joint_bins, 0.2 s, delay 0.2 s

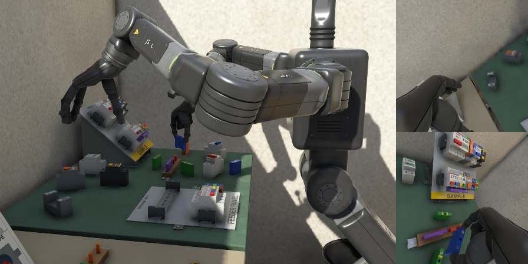R joints 104 34 -109 121 64 -100 133, 426 -163 132, 0 -1 -100, 70 -71 1, 32, tips 15 15 124, 15 79 125, 6 44 64, -10 42 57, -22 41 52. L joints 93 59 -69 103 70 -84 42, 524 296 284, 0 0 -100, -100 0 0, 96, tips 15 12 123, 21 -106 124, 4 -106 125, -13 -107 122, -28 -104 102. Torso joints 299. Base. Camera 160 1099 458, 16 -96 -23, -99 -16 1

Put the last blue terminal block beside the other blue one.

127 104 134 138 129 128 128 43 128 128 128 128 128 128 128 128 128 128 128 128 128 128 128 128 128 128 128 128 128 128 255 128 128 128 128 128 128 128 128 128 128 128 128 128 128 128 128 128 128 128
